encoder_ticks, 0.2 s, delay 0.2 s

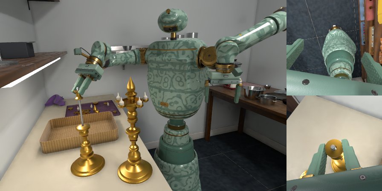R joints 92 18 -74 80 75 -90 -102, 670 -54 348, 70 12 -70, 17 -99 0, 29. L joints 25 124 -21 144 134 -78 94, 256 365 284, -1 -1 -100, 57 -82 0, 110. Torso joints 357. Base. Camera 1003 593 523, -71 -64 -28, -66 75 -3
3099,2252,1211,2963,2904,1029,886,29,2333,3454,1810,3686,3568,1160,3123,110,357,0,0,2048

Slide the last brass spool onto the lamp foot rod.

3007,2265,1171,2974,2791,1126,891,19,2332,3453,1810,3687,3567,1160,3124,110,357,0,0,2048
